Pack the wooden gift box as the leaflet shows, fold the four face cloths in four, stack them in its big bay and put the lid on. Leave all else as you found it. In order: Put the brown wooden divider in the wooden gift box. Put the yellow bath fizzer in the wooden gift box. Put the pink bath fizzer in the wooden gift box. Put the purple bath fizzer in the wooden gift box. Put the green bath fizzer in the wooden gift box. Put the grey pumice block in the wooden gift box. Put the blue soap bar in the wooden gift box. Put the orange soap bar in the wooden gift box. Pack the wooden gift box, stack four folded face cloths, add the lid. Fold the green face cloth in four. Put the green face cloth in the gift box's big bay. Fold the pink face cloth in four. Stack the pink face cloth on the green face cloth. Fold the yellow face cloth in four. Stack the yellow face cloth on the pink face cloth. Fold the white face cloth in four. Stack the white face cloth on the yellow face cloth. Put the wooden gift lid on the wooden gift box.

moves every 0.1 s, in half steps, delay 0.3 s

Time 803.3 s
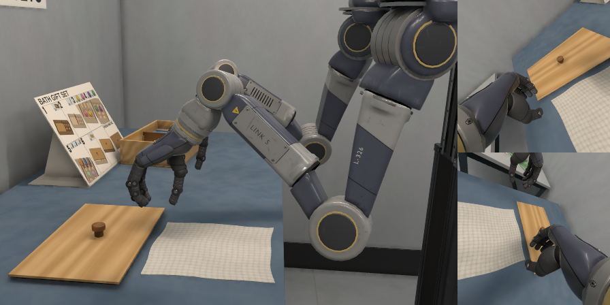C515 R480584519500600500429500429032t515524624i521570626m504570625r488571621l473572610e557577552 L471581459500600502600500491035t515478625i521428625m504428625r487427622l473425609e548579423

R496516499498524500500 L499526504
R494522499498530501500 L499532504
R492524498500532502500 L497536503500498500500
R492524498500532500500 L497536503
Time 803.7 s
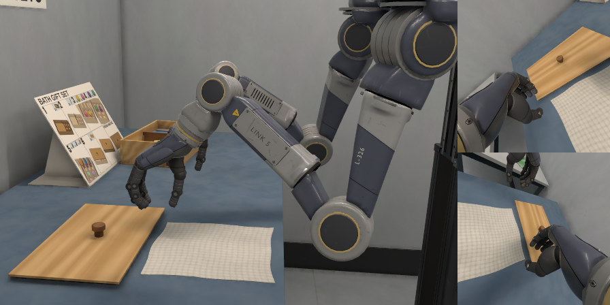C515 R480585520500600500426500433034t515522624i521571626m504572625r488572621l473574610e559578551 L470583460500600502600500491035t515478625i521428625m504428625r487427622l473425609e549579423

R492522500498532500500 L497536505
R492522500498532501500 L499536506
R492524500498532501500 L499536504
R494524499498532501500 L497534503
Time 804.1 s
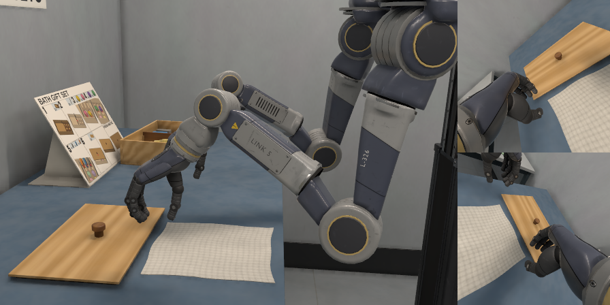C515 R478590519500600499412499452035t515522624i521572626m504572625r488573621l473574610e563580547 L469590461500600502600500492035t515478625i521428625m504428625r487427622l473425609e553580424

R492524498500532500500 L497534503
R492524498500532500500 L499530504
R492524500498532501500 L499528504500498500500
R494524500498532501500 L499524504
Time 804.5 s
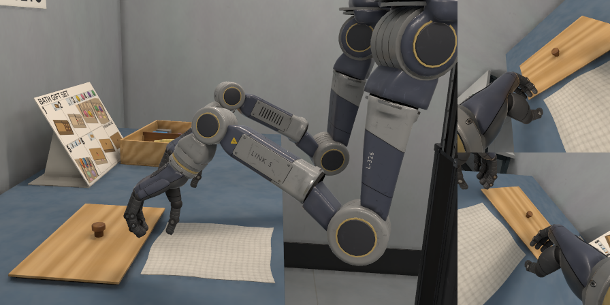C515 R476595519499600496403498476035t515522624i521572626m504572625r488573621l473574610e567581544 L468598462501600502600500492035t515478625i521428625m504428625r487427622l473425609e556581425

R494524499500524500500 L497524503
R495526497500514500500 L498524501
R496528499500508500500 L500522502
R499530498 L500522502
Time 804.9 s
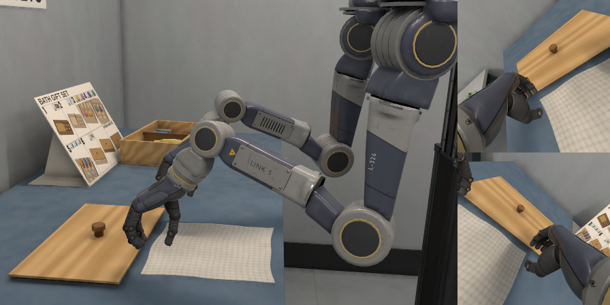C515 R473600519498600496400498500035t515522624i521572626m504572625r488573621l473574610e569582542 L468604463501600502600499493035t515478625i521428625m504428625r487427622l473425609e558582425

R497530497 L500522502
R497530497 L500522502
R499528498 L500520502
R499526498 L500516502
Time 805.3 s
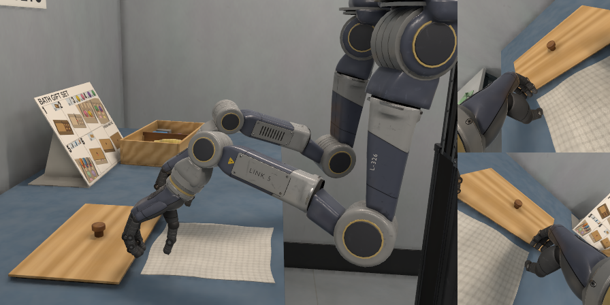C515 R472606519498600496400499508035t515522624i521572626m504572625r488573621l473574610e569582541 L467609463501600502600499493035t515478625i521428625m504428625r487427622l473425609e559582425

R500522500 L502512500
R500518500 L502512499
R500516500 L502512499
R502514499 L500512500
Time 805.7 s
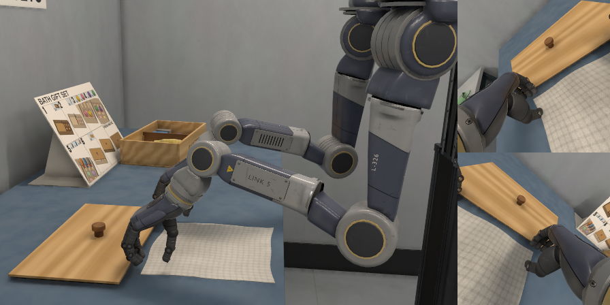C515 R471612518498600496400499507035t515522624i521572626m504572625r488573621l473574610e570582541 L466613463501600502600500493035t515478625i521428625m504428625r487427622l473425609e560582425

R502512500 L500508500
R502508500 L502506500
R502504500
hold
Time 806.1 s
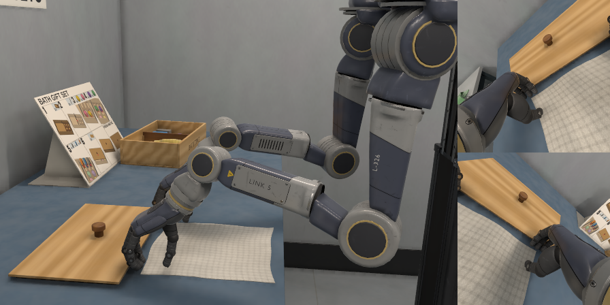C515 R471616518498600496400499507035t515522624i521572626m504572625r488573621l473574610e571582541 L467616463501600502600499493035t515478625i521428625m504428625r487427622l473425609e560582425

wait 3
R502502500
R502504500500500502500 L502502500
L502504500500500502500
R502504500500500502500 L502506500
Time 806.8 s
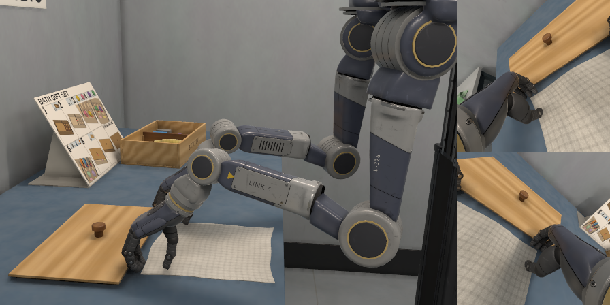C515 R471617518498600496400499507035t515522624i521572626m504572625r488573621l473574610e572582540 L467617463501600502600500493035t515478625i521428625m504428625r487427622l473425609e561582425

R502506500501500502500 L502508500
R502508500501500502500 L502506500
L502504500
R502504499500500502500 L502504500
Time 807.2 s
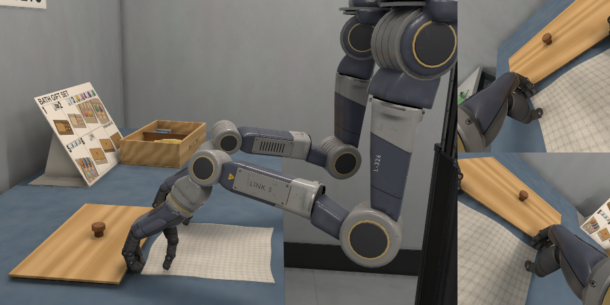C515 R471617518497600495400497507035t515522624i521572626m504572625r488573621l473574610e573582540 L466617464500600502600500493035t515478625i521428625m504428625r487427622l473425609e561582426

Rt501499501
Lt501501500
hold
hold
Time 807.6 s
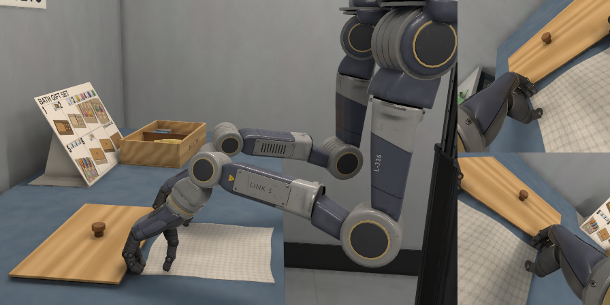C515 R471618518496600496400496507035t514522624i521572626m504572625r488573621l473574610e573582540 L467618464500600501600500493035t514478625i521428625m504428625r487427622l473425609e561582426

hold
R500506500t501505500i500494500m500495500r500495500l500496500 L500504502t501495500i500505500m500505500r500505500l500505500
R498506500 L498504501
R496506499i500494500m500495500r500495500l500496500 L496502501i500505500m500505500r500505500l500505500
R494506500t501501500i500494500m500495500r500495500l500495500 L494504500t501494500i500505500m500505500r500505500l500505500
R494506500i500494499m500495500r500495500l500495500 L494504500t501494500i500505500m500505500r500505500l500505500
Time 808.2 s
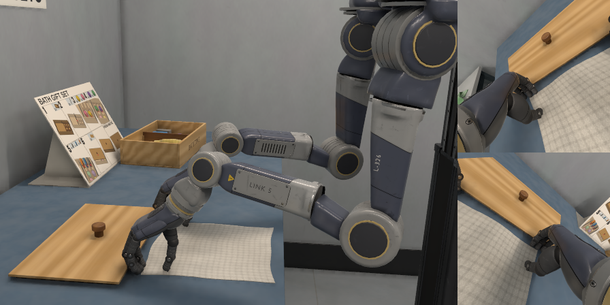C515 R471618518496600496400496507033t514522625i521569626m504570625r488570622l473572610e573582540 L466618464500600501600500493033t514478625i521430625m504430625r487429622l473428609e561582426

R494506500i500494500m500495500r500495500l500494500 L494504500t501498500i500505500m500505500r500505500l500505500
R494506500i500495500m500495500r500495500l500494500 L492504500i500505500m500505500r500505500l500505500
R492506500t501505499i500496500m500495500r500495500l500494500 L492504500i500505500m500505500r500505500l500505500
R492506500i500494500m500495500r500495500l500494500 L494504500i500505500m500505500r500505500l500505500
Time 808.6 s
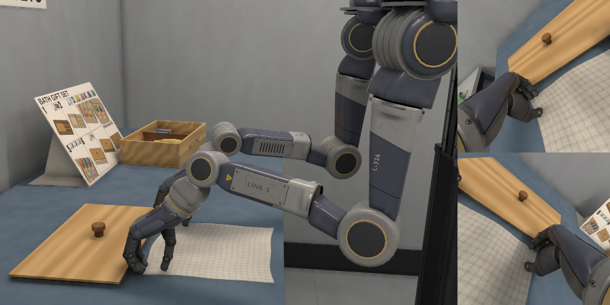C515 R470618518496600496400496507028t514519625i521561625m504564625r488564622l473566610e572582540 L466618464500600501600500493025t514477625i521437625m504436625r487435622l473434609e560582425

R494506500i500495500m500495500r500495500l500494500 L494504500i500506500m500505500r500505500l500505500
R494506500i500494500m500495500r500495500l500494500 L494504500i500506500m500506500r500505500l500505500
R494506500i500494499m500495500r500495500l500494500 L494504500i500506500m500506500r500505500l500505500
R494506500i500494499m500495500r500495500l500494499 Li500506499m500506500r500505500l500505500
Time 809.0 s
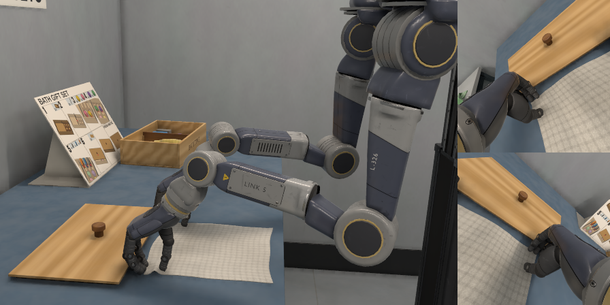C515 R469618518496600496400496507024t514517625i521556626m504558625r488558622l472559610e571582541 L464618464500600501600500493022t515479625i521442626m504442626r487441622l473440609e559582425

Rm500495500r500495500l500495499 Li500507498m500506499r500505500l500505500
Rm500495500r500495500 Lt501486498m501502499r500506500l500505500
Rt501515498i499497499m500498499r500496500 Lt502472493i499510496m501504497
Rt503529494i498490496m501495497 Lt504462486i498514493m501507496
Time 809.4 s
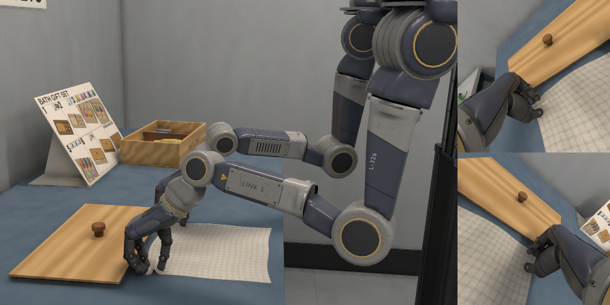C515 R468618518496600496400496507018t514517625i521549625m504552625r487552622l472551609e570582541 L464618464500600502600500493014t515479625i521450625m504450626r487448622l473446609e558582425

Rt504540487i498484492m501492495 Lt504466485i498516493m501508496
Rt504535486i498484491m501491495 Lm500507497
Rm501491496 Lt504469486i498518491m500508497
Rt504532486 Lt505468485m500509496
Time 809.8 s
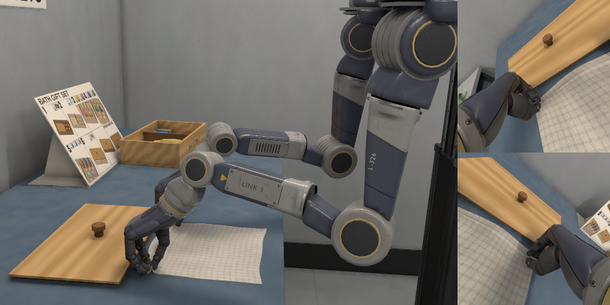C515 R467618518496600496400496507000t515531623i520544623m504547624r487547622l472549609e570582541 L463618464500600502600500493000t515465623i521453624m505454624r487453622l473451609e558582425

R502504500m500489495 Lt505468485i498519490
hold
Rt503532486
R502504500 L500502500
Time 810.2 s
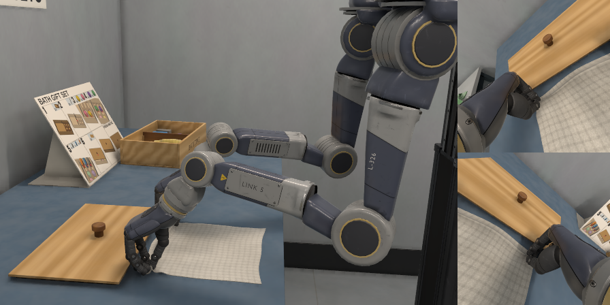C515 R467618518495600496400496507000t516532623i521545624m506548625r487547622l472549609e570582541 L463618464500600502600500493000t515462623i521452625m504455624r487453622l473451609e558582425

R502500500 L500498500
R504496499 L502494500
R504490499 L504490501
R504486499 L506486500
R504484499 L506482500
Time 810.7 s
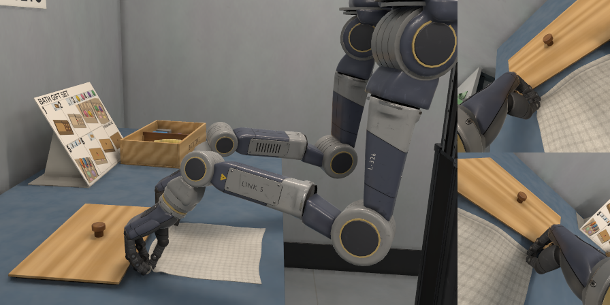C515 R468618519495600496400496507000t516532623i521545624m506547625r487547622l472549609e570582541 L463618464500600501600500493000t515462623i522451625m506454625r487453622l473451609e558582425

R506484500 L504482499
R504482501 L504484499
R504484501 L504484499
R504486499 L504488499
